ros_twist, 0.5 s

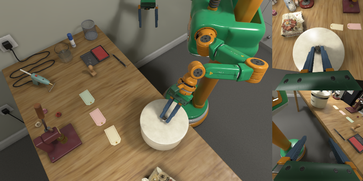R 347 -60 126, -14 80 -58, 97 24 10, 80. L 209 492 133, 35 51 -79, 82 -57 -1, 20. Camera 256 797 838, 11 -51 -86, -99 -16 -3

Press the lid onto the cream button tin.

right_twist: {linear: {x: 0.000, y: 0.000, z: 0.000}, angular: {x: 0.00, y: 0.00, z: 0.00}}
right_gripper: {position: 0.080}
left_twist: {linear: {x: 0.000, y: -0.001, z: -0.027}, angular: {x: 0.00, y: 0.00, z: 0.00}}
left_gripper: {position: 0.000}
